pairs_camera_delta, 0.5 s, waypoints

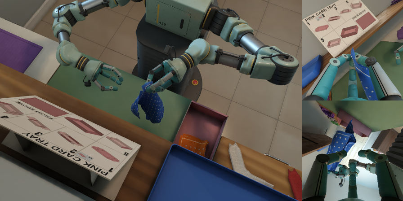R -143 -74 1095, 87 49 11, 42 -83 36, 34, tips 0 -25 147, 22 12 147, -22 12 147. L -8 -47 895, -80 56 -19, -59 -75 29, 0, tips 0 6 148, 3 -7 148, -7 -4 148. Base. Camera 1191, 3 -39 -92

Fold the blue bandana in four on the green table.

R: position x=+35 y=+5 z=-8 rotation rx=-0.8 ry=+1.0 rz=-0.5 grip=+1 thumb thumb_x=+0 thumb_y=+0 thumb_z=+0 index index_x=+0 index_y=+0 index_z=+0 middle middle_x=+0 middle_y=+0 middle_z=+0 | L: position x=+1 y=+1 z=+0 rotation rx=-0.6 ry=+6.5 rz=+15.5 grip=+42 thumb thumb_x=+0 thumb_y=-30 thumb_z=-21 index index_x=-32 index_y=+24 index_z=-31 middle middle_x=+33 middle_y=+19 middle_z=-29 | base forward=+0 left=+0 turn_left=+0.0
